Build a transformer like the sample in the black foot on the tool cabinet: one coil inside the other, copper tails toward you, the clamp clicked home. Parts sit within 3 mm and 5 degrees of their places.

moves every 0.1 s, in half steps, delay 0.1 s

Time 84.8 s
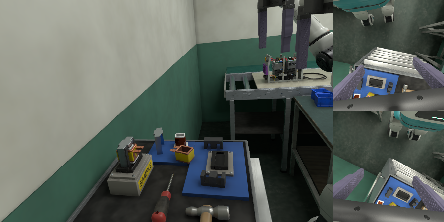C520 R588531443500600500512500401128e624487505 L589538379500600500512500401128e636486323

hold
B505500506
B518500520
B533501536
B543502546
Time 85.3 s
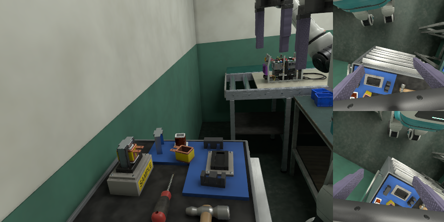C520 R580531438499600499518500402128e612487501 L584537374499600500517500402128e634486320

L493504495 B544502547
R500500497 B536501539
B521500523
hold
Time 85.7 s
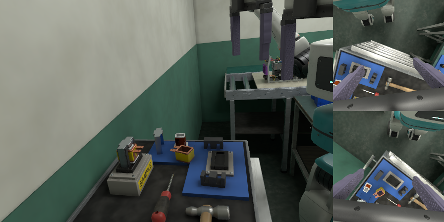C520 R560531422501600500529500404128e586487490 L572538359500600500529500404128e629486312

R508498506
hold
hold
hold
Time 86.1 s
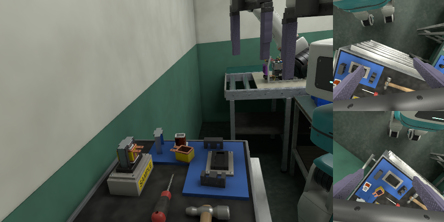C520 R562531423500600500529500404128e587487490 L574538360500600500529500404128e630486313

hold
hold
R493510493500522500460
R482524480500546500460
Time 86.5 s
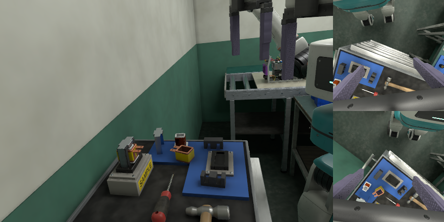C520 R561532423500600500522500402128e587487490 L574538360500600500529500404128e629486313

R468546463500566500460
R454564448500580500460e474500457
R445576439500584500474e456512447
R443582435499582502500e457514443
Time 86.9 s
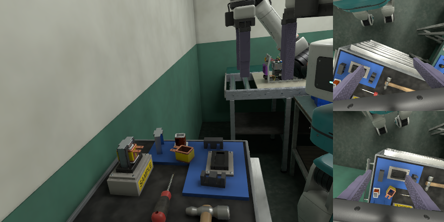C520 R552545412500600500466501406088e581487480 L574538360500600500529500404128e629486313

R443584435499580502500e466510437
R445582436499578502500e463516435
R445584436499578502500e458528434
R445586436499576502500e461532431
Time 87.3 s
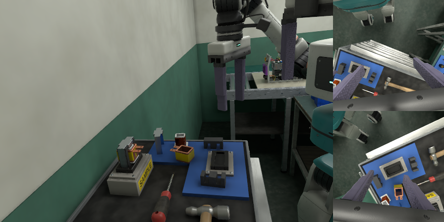C520 R540564398500600501418501443077e572492465 L574538360500600500529500404128e629486313

R446586438497576500500e458542434
R448588439498576503500e455554439
R449590444498578503500e459560440
R455586449499576502500e464564447
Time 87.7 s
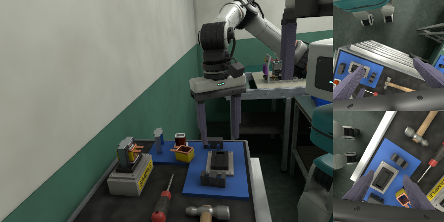C520 R529583385500600501400500498077e563503450 L573538360500600500529500404128e629486313

R469570464499562502500e474550464
R482550480499544502500e484532484
R493524493499524502500e492516497
hold
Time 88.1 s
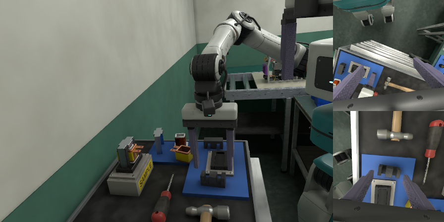C520 R524595380500600501406500533077e559512444 L573538360500600500529500404128e629486312

R498500499
hold
hold
R500524500499498502500
R498544499
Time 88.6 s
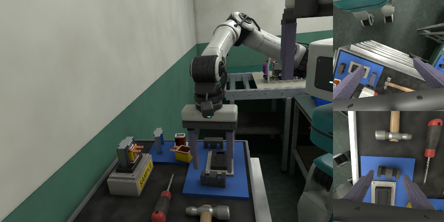C520 R524595379500600500406500533077e558512444 L573538360500600500529500404128e629486312

R498540499500498500500
R498522499500498500480
R500510500
R500504500
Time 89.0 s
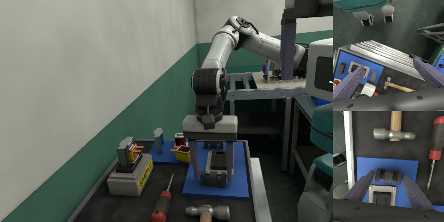C520 R524603379500600500405500531077e557515444 L573538360500600500529500404128e629486312

R500502500
hold
hold
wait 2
R502480504500482500500
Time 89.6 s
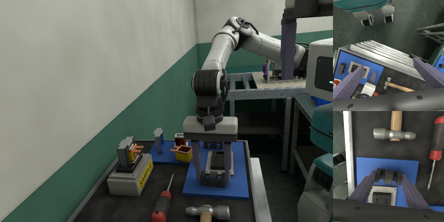C520 R524603379500600500405500531065e557515444 L574538360500600500529500404128e629486312

R505460511500460500500
R509452526498438499500
R517456539501422498500
R518464547500414500500e502482556
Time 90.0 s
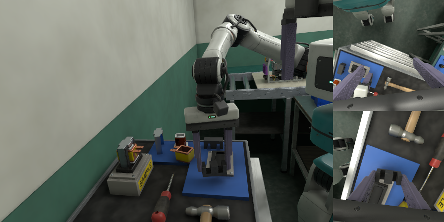C520 R526594385500600500401500487065e557512452 L573538360500600500529500404128e629486312

R520474548500412500500
R520482548501412498500
R520492548503412500500
R519504545503414500500e498510552
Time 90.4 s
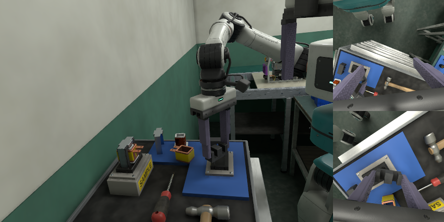C520 R530590395499600500431499428065e557511465 L573538360500600500529500404128e629486313

R517514542501418498500e496514544
R512522528501436498500e494518530
R505526513500456500500e492518514
R502518504500478500500e496508502
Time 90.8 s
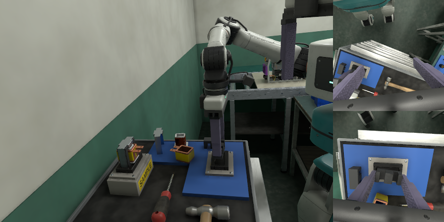C520 R533595402499600500474500403065e556515472 L573538360500600500529500404128e629486313

R502506501501494498500
hold
R500498500500500500500
R500500500
R501504498
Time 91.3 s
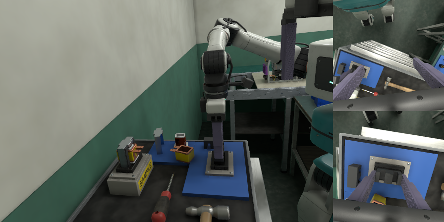C520 R533595402500600500477500403065e555515472 L573538360500600500529500404128e629486313

R501510498
R500512500502500501500
R500510500
R500508500
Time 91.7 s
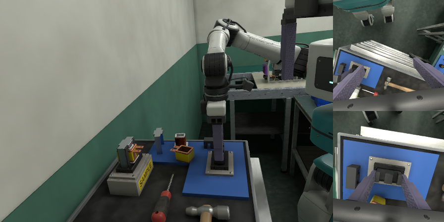C520 R533598402500600501477501403065e555516472 L573538360500600500529500404128e629486313

R500508500
hold
hold
R500502500500500500510
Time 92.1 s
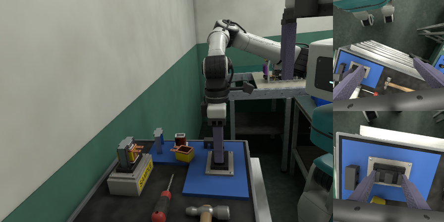C520 R533599402499600500477500403065e555516472 L574538360500600500529500404128e629486313

R500500500
hold
hold
R500498500
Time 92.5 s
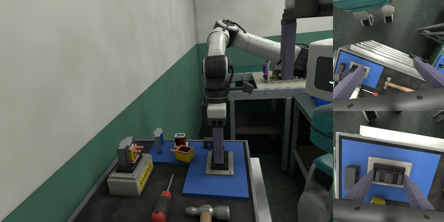C520 R533599402499600500477500403075e555516472 L573538360500600500529500404128e629486313

R500492500
R498472503
R493450510500500500467
R479436527500498500500
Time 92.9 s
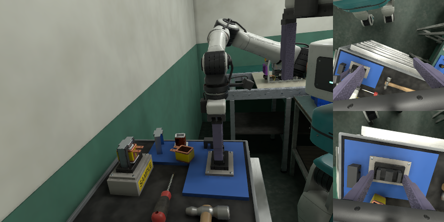C520 R532593403499600500477500403075e556514473 L573538360500600500529500404128e629486313

R465434546500496500500
R449454565500496500500
R437482578500494500500e507506542
R432506582500494500500
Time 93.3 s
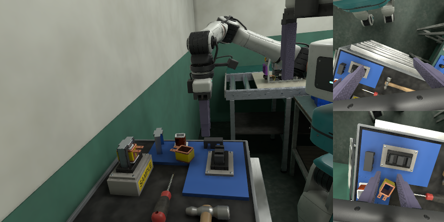C520 R521583416500600500481500402042e558514482 L574538360500600500529500404128e629486313

R435520579500494500500
R440532575502494501500
R444538568502496501500
R459534552
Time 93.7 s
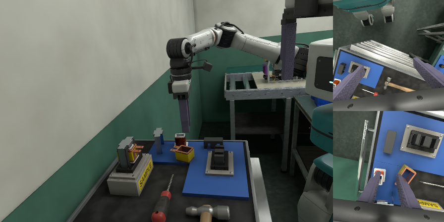C520 R508589433500600500485500401042e558520489 L573538360500600500529500404128e629486312

R474526533500498500500
R488514514
hold
R500500500502500501500
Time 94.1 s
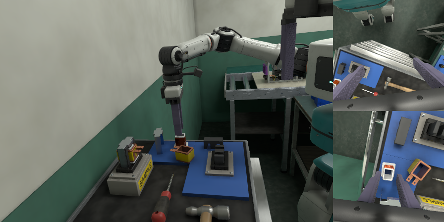C520 R504593437500600499486499401042e557523491 L573538360500600500529500404128e629486312

hold
R500502500
R502518501500498500500e500500500
R502534501
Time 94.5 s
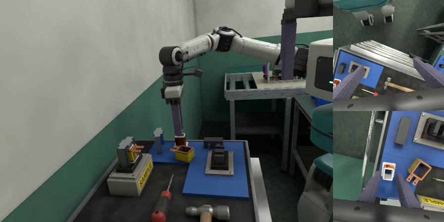C520 R504594437500600500486500401042e557523491 L574538360500600500529500404128e629486313

R500532500500498500500
R502522501500498500482
R500510500
R500504500
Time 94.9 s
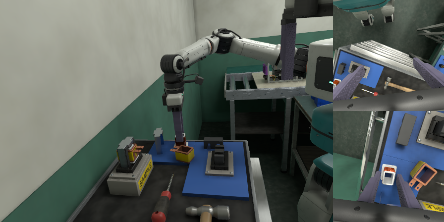C520 R505599437500600500488500401030e557524491 L573538360500600500529500404128e629486313

R500502500
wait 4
R503480495
R511456488500502500500
R525440468500504500500
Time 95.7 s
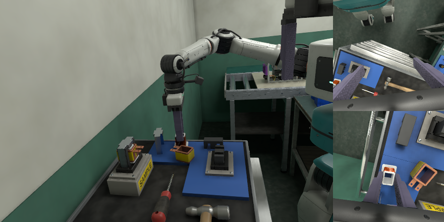C520 R505597436500600500487500401029e557523491 L573538360500600500529500404128e629486313

R541442448500504500500
R552452434502506501500e505464472
R557464426500506500500e503466465
R561476423498506499500e500472461
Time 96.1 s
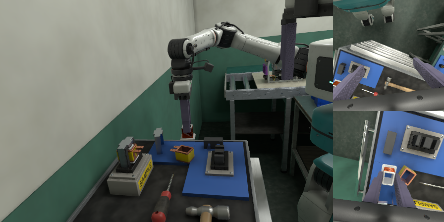C520 R515585425499600501483501401029e558515485 L573538360500600500529500404128e629486313

R563486422498506499500
R561496423500506500500
R554502430500506500500
R540512450498504499500
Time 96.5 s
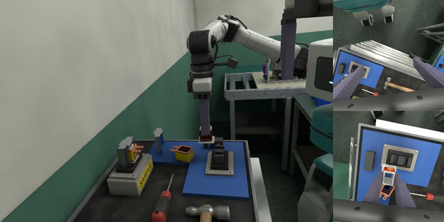C520 R528583408499600501479501402029e558511475 L573538360500600500529500404128e629486313

R525516468498504499500
R512512486
hold
R500500500
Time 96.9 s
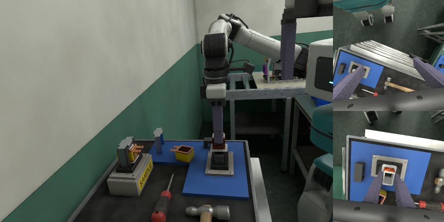C520 R533585402499600501476500403029e557512473 L573538360500600500529500404128e629486313

hold
hold
R498506499
R497512500
R497516500e498502496
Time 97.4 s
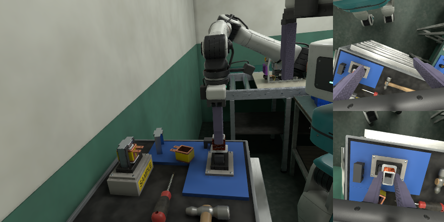C520 R533587402499600500476500403029e557512473 L574538360500600500529500404128e629486313

R500518500e498502499
R500522500500500500500e496508499
R500526500e496508499
R499520502
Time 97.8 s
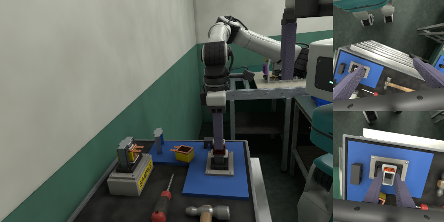C520 R533592402500600500476500403029e556513472 L573538360500600500529500404128e629486313

R500510500
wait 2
R500502500500500500510
R500500500
hold
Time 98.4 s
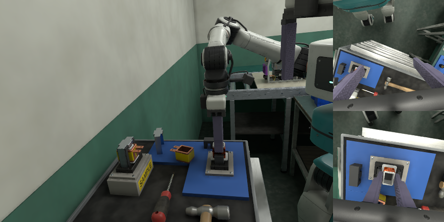C520 R533593402500600500476500403029e556514472 L574538360500600500529500404128e629486313

hold
R500498500
R497492500500500500514
R493468503500502500500
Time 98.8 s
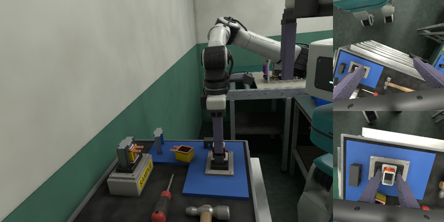C520 R533593402500600500476500403050e556514472 L574538360500600500529500404128e629486313

R483448507500506500500
R449456523500518500500
R418482540501530498500
R406520546501534498500
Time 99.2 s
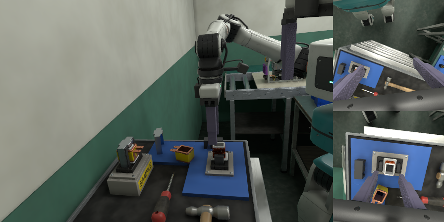C520 R525584405500600500467500406053e556513473 L574538360500600500529500404128e629486313

R412546541500532500500e485530497
R436550531499524502500e488524496
R460540518500514503500
R481522509500506503500
